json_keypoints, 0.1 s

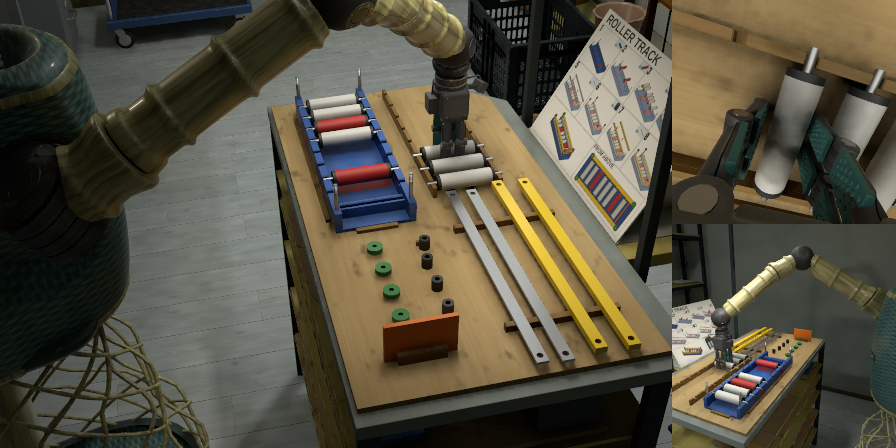R 863 -56 38, -1 0 -100, -27 -96 0, 42. Base. Camera 11 -1339 989, 33 73 -60, 89 -45 -5
{"arm": {"points": [863.6, -56.0, 158.1, 871.1, -26.4, 38.0, 854.7, -85.7, 38.2]}, "base": [0.0, 0.0, 0.000]}

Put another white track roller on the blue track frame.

{"arm": {"points": [863.6, -55.8, 158.0, 865.8, -45.5, 37.9, 859.9, -66.2, 38.0]}}
